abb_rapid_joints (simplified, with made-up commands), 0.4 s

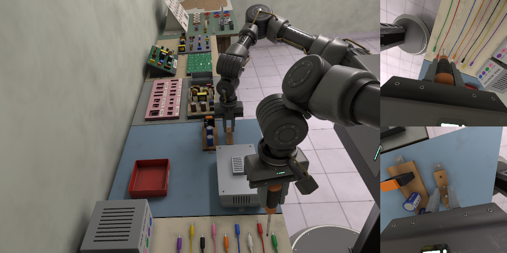R joints 112 43 -123 114 -67 7 68, 478 -320 35, 0 0 -100, -100 0 0, 20. L joints 147 30 -121 121 -66 42 97, 420 223 272, 0 0 -100, 98 18 0, 29. Torso joints 627. Camera 528 615 782, 9 -79 -61, -99 -4 -10
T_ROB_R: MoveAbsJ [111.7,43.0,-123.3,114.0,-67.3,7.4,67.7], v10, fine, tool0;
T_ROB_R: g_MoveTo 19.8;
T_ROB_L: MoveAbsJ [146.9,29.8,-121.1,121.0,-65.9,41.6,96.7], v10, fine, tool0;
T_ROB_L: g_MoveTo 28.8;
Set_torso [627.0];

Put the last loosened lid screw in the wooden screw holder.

T_ROB_R: MoveAbsJ [117.5,41.5,-119.6,116.6,-71.6,13.6,71.7], v150, fine, tool0;
T_ROB_L: g_MoveTo 0.2;
